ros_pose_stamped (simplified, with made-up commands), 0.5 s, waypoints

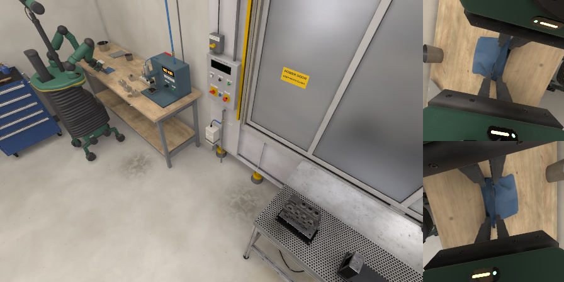R 470 -8 130, 57 6 -82, 82 1 57, 16. L 472 89 145, 57 -10 -82, -82 -1 -57, 16. Base. Camera -597 -2627 1442, 53 44 -72, 63 -77 -1
right_pose: {position: {x: 0.4701, y: -0.0077, z: 0.1299}, orientation: {x: 0.664, y: 0.686, z: 0.230, w: 0.191}}
right_gripper: {position: 0.0155}
left_pose: {position: {x: 0.4720, y: 0.0893, z: 0.1450}, orientation: {x: -0.668, y: 0.680, z: -0.246, w: 0.177}}
left_gripper: {position: 0.0159}
base: {forward: 0.0000, left: 0.0000, turn_left: 0.000}

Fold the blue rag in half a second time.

right_pose: {position: {x: 0.4359, y: -0.0099, z: 0.1562}, orientation: {x: 0.679, y: 0.700, z: 0.174, w: 0.136}}
left_pose: {position: {x: 0.4390, y: 0.0881, z: 0.1700}, orientation: {x: -0.686, y: 0.692, z: -0.191, w: 0.120}}
base: {forward: -0.0001, left: 0.0000, turn_left: 0.000}
